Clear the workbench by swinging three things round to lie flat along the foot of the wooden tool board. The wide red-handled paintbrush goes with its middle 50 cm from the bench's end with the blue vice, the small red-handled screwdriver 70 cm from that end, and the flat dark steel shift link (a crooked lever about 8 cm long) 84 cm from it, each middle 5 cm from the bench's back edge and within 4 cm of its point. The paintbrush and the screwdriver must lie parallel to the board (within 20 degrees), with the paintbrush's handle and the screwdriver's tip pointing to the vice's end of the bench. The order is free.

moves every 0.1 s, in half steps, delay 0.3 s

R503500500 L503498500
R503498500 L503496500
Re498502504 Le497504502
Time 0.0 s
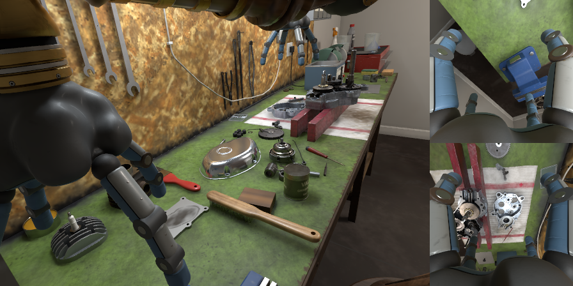C525 R571531509497600500489500599196t500390679i609500679m500609679r391500679e568452405 L462551302499600500543500590195t500610679i610500679m500390679r390500679e552485355

Re497508505 Le495510504
Re495512504 Le494514505
Re494514505 Le492518506
Re491516505 Le492522506
Re491520505 Le489526506
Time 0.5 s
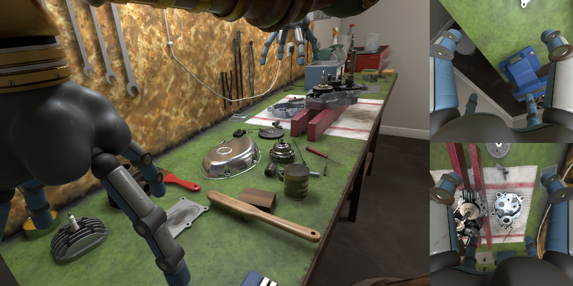C525 R571531509497600500489500599196t500390679i609500679m500609679r391500679e568454405 L462551302499600500543500590195t500610679i610500679m500390679r390500679e552487355

Re491522505 Le488528507
Re489524506 Le486530508
R503496500e489524506 L503496500e486532508
Re489524506 Le486532508
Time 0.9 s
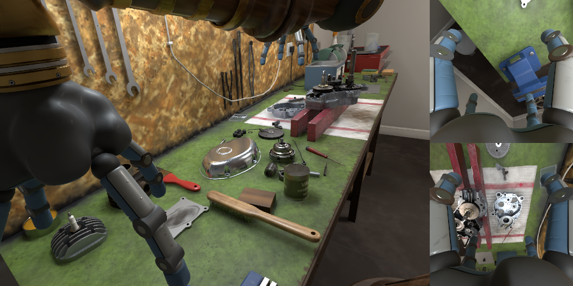C525 R571531509497600500489499599196t500390679i609500679m500609679r391500679e566458404 L462551302499600500543500590195t500610679i610500679m500390679r390500679e550493356

Re491524507 Le485530507
R503500500e491524507 Le485530507
Re491524507 Le485530507
Re491524507 Le485530507
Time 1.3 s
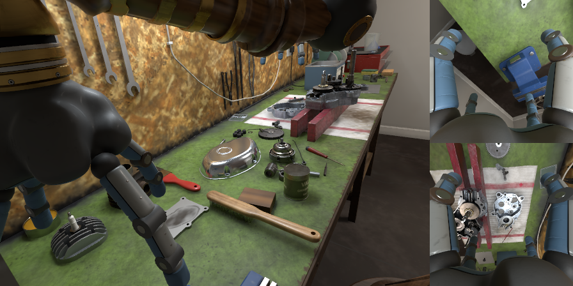C525 R571531509497600500489499599196t500390679i609500679m500609679r391500679e564464405 L462551302499600500543500590195t500610679i610500679m500390679r390500679e548501358

Re491520507 Le485526507
Re493518508 Le487522506
R503500500e493516508 L504500499e488518504
Re495512507 Le491514505
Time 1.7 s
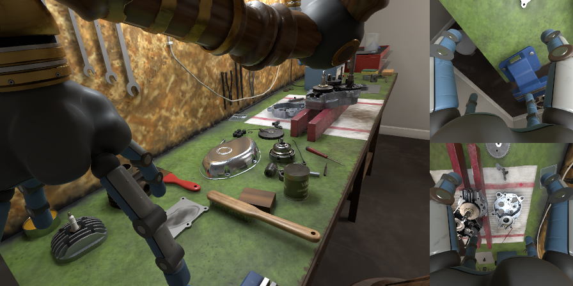C525 R571531509497600500489499599196t500390679i609500679m500609679r391500679e562469405 L462551302499600500543500590195t500610679i610500679m500390679r390500679e545507359

Re497508505 Le492510503
hold
hold
hold
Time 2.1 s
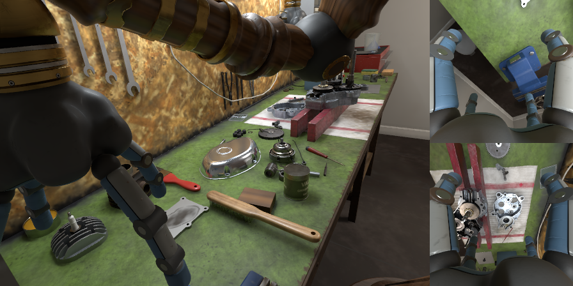C525 R571531509497600500489500599196t500390679i609500679m500609679r391500679e561472406 L462551302499600500543500590195t500610679i610500679m500390679r390500679e543511360

Rt500505500i495500500m500495500r505500500 L503502513497508502500t500494500i494500500m500506500r506500500e507496518
Rt500511500i489500500m500489500r511500500 L501504527495516507500t500489500i489500500m500511500r511500500e516490536
Rt500511500i489500500m500489500r511500500 L501506543493524508500t500489500i488500500m500512500r512500500e531490545
Rt500509500i489500500m500489500r511500500 L501508553490528510500t500491500i489500500m500511500r511500500e544494539
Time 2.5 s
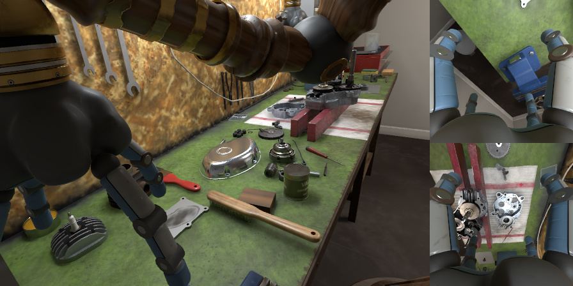C525 R571531509497600500489500599196t500391679i609500679m500609679r391500679e561472406 L462551302499600500544500590195t500610679i610500679m500390679r390500679e544511361

Rt500506500i489500500m500489500r511500500 L501510556489532512500t500494500i489500500m500511500r511500500e556508525
Rt500505500i489500500m500489500r511500500 L501510556489534512500t500495500i489500500m500511500r511500500
Rt500506500i489500500m500489500r511500500 L501510556490534510500t500494500i489500500m500511500r511500500
Rt500507500i489500500m500489500r511500500 L501510556490532510500t500493500i489500500m500511500r511500500
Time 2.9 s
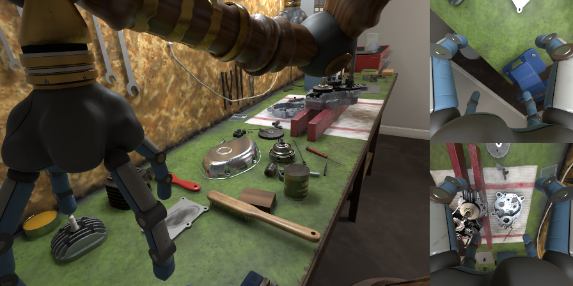C525 R571531509497600500489500599170t500404679i594500679m500594679r406500679e561472406 L461554313491599494562510578169t500595679i594500679m500406679r406500679e554511369

Rt500508500i489500500m500489500r511500500 L499510557490532510500t500492500i489500500m500511500r511500500
Rt500508500i489500500m500489500r511500500 L499510557490534510500t500492500i489500500m500511500r511500500
Rt500508500i489500500m500489500r511500500 L501510556490534510500t500492500i488500500m500512500r512500500
R503500500t500509500i489500500m500489500r511500500 L501512556490532510500t500491500i488500500m500512500r512500500
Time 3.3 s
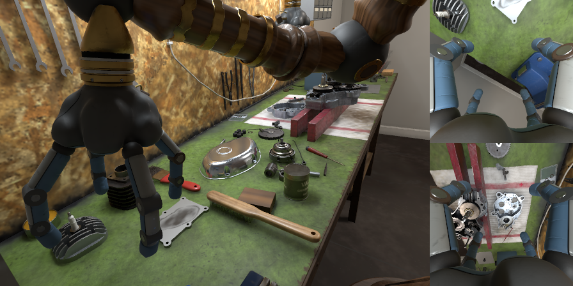C525 R571531509497600500489500599152t500411679i582500679m500582679r418500679e561472406 L460556324482598490577520561151t500589679i582500679m500418679r418500679e568517366

Rt500509500i488500500m500488500r512500500 L501512556490532510500t500491500i488500500m500512500r512500500
Rt500509500i488500500m500488500r512500500 L500510554490534510500t500491500i488500500m500512500r512500500
Rt500509500i488500500m500488500r512500500 L500510554492534512500t500491500i490500500m500510500r510500500
Rt500511500i487500500m500487500r513500500 L501512556492534512500t500489500i495500500m500505500r505500500e530522451
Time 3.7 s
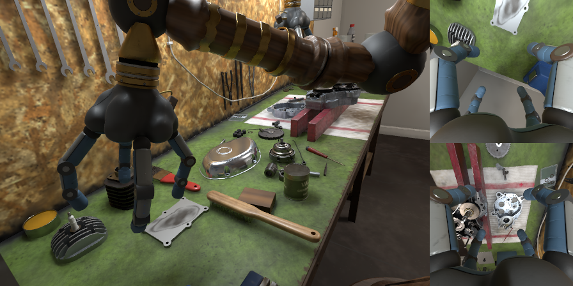C525 R571531509497600500489500599125t500423679i568500679m500568679r432500679e561472406 L459559338471595488588532535123t500577679i567500679m500433679r433500679e579522360

Rt500512500i487500500m500487500r513500500 L501512556490534510500t500488500i496500500m500504500r504500500e523522446
Rt500512500i487500500m500487500r513500500 L500510554490534510500t500488500
Rt500513500i487500500m500487500r513500500 L500510554492534512500t500493498i487500497m500513497r513500497
Rt500513500i487500500m500487500r513500500 L501512553492532512500t500498500i499500500m500501500r501500500
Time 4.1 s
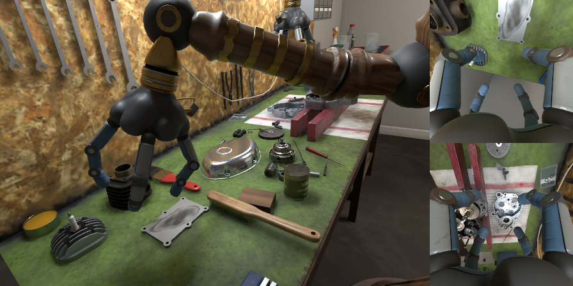C525 R571531509497600500489500599102t500434679i555500679m500555679r445500679e561472406 L458561348461591489591540512104t500566679i558500679m500442679r442500679e586527349

Rt500513499i493500499m500493499r507500499 L501512553490532510500t500499500
Rt500513499i494500499m500494499r506500499 L500510554492534509500
Rt500513500i496500500m500496500r504500500 L500510554490534510500
Rt500502499i494500498m500494498r506500498 L501510553490534510500
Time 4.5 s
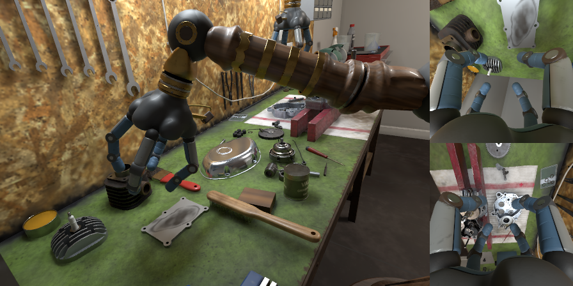C525 R571531509497600500489500599071t500450679i540500679m500540679r460500679e561472406 L457563360451587493587548486090t500558678i552500678m500448678r448500678e589530339

Rt500510496i480500492m500480492r520500492 L501512553490534510500
Rt500503500i499500500m500499500r501500500 L500510551492534512500
Rt500509498i491500497m500491497r509500497 L501510553492534512500
Rt500496502i510500504m500510504r490500504 L501512553490534510500
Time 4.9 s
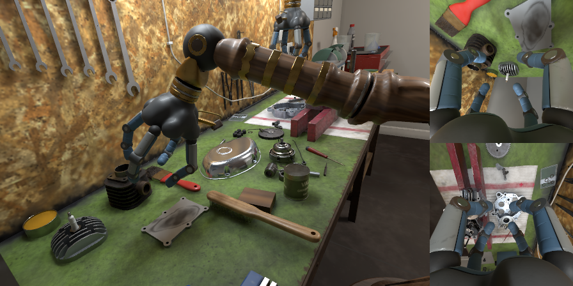C525 R571531509497600500489500599054t500461678i534500678m500534678r466500678e561472406 L456566373444583499576551461092t500557679i556500679m500444679r444500679e588532330

Rt500500501i502500501m500502501r498500501 L501512553490534510500
Rt500498502i508500503m500508503r492500503 L500510551492534512500
L498510552492534512500
L500510551490534510500
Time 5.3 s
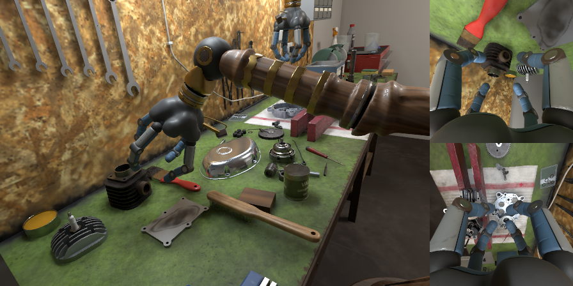C525 R571531509497600500489500599046t500465678i531500677m500531677r469500677e561472406 L455569387438578509557553436093t500557679i556500679m500444679r444500679e585533324

L500508551492532509500
L500508548493530511500
L500506538495524509500
L502504524495518507500
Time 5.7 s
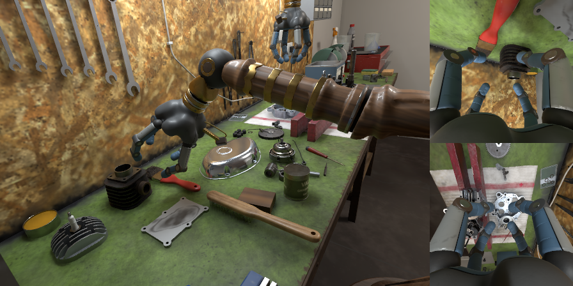C525 R571531509497600500489500599049t500466679i534500679m500534679r466500679e561472406 L454571397436574518537551422093t500557679i556500679m500444679r444500679e585533327

L502500512
hold
hold
hold
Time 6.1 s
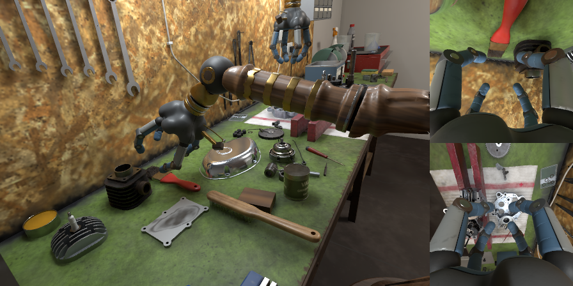C525 R571531509497600500489500599049t500466679i535500679m500535679r465500679e561472406 L454573405435572525521549415093t500557679i556500679m500444679r444500679e585532329

hold
L504498499
R504498499 L506498498
hold
hold
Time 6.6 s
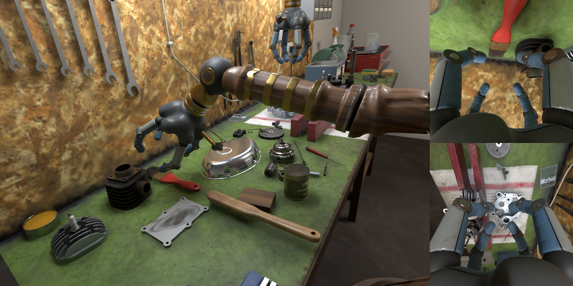C525 R571531509497600500489500599049t500466679i535500679m500535679r465500679e561472406 L454573405435572525521549415093t500557679i556500679m500444679r444500679e585532328

hold
L497506502500508500500
L489514506500516500500
L483520511502520499500
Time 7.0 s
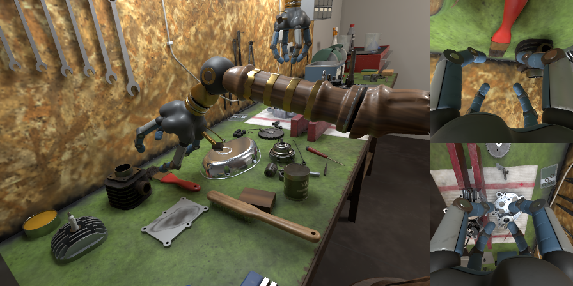C525 R572531509497600500489500599049t500466679i535500679m500535679r465500679e561472406 L454573405435572526520549415093t500557679i556500679m500444679r444500679e585533328

L480524511503522500500
L482526509501520502500
L489528506500516500500
L495528504500510500500
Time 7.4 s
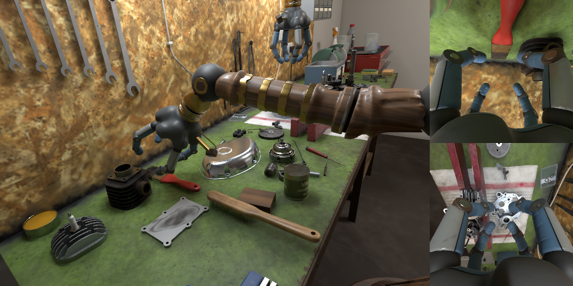C525 R572531509497600500489500599049t500466679i535500679m500535679r465500679e561472406 L450578408440572536508549413093t500557679i556500679m500444679r444500679e584532332

L498528501
L500528500501502502500e500496516
L503524500
L504514499500500500500
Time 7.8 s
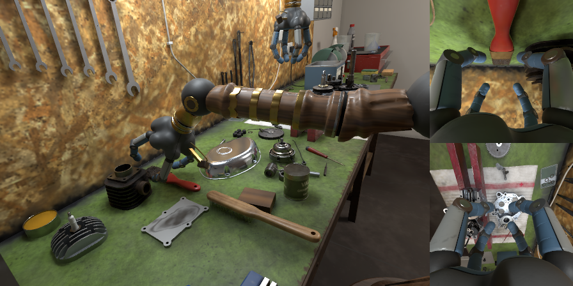C525 R572531509497600500489500599049t500466679i535500679m500535679r465500679e561472406 L448585409443572539502549413093t500557679i556500679m500444679r444500679e582531334

hold
hold
L506502498t500502501i499501500m500501500r501500500
R502498499 L508498497t500496499i492501498m500509498r509500498
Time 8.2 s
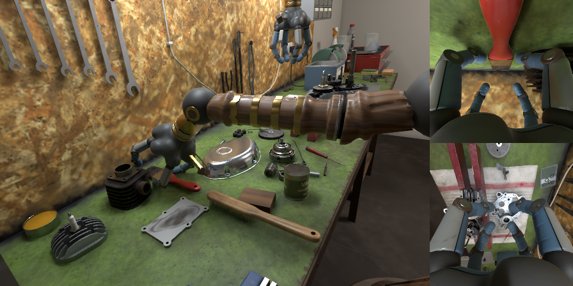C525 R572531509497600500489500599049t500466679i535500679m500535679r465500679e561472406 L448587409442572539501549413090t500554678i556500679m500444679r444500679e582531335

L508498497t500490498i484501496m500517496r517500496
L506500498t500485496i478500493m500523493r523500493
L506500498t500487497i481500495m500518495r518500495
L506500498t500487497i484502496m500513497r513500497
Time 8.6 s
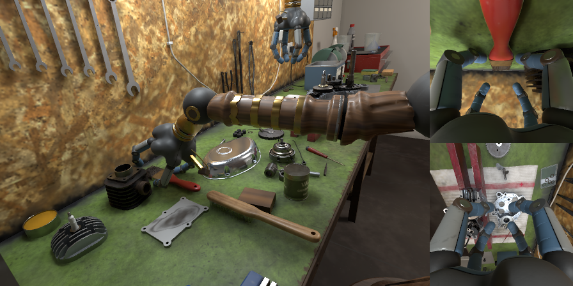C525 R572531509497600500489500599049t500466679i535500679m500535679r465500679e561472406 L449587409443572539502549413079t500550678i549500677m500451678r451500678e582531334

L506504498495500504500t500487497i486507497m500507499r507500499
L506508501489500509500t500486496i487510497m500505499r505500499
L507508505486500508500t500486496i487513496m500504499r504500499
L507510505486500508500i486514495
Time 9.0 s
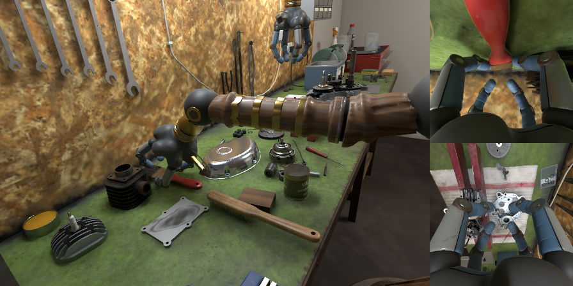C525 R572531509497600500489500599049t500466679i535500679m500535679r465500679e561472406 L449588408442572539501548412054t500544677i539493676m500470673r470500673e583532333

R503500500 Lt500490497i487515496m500500501r500500501
Lt500492498i490515497m500497502r497500502
Lt500494498i494516498m500493503r493500503
Lt500496499i497514500m500492503r492500503
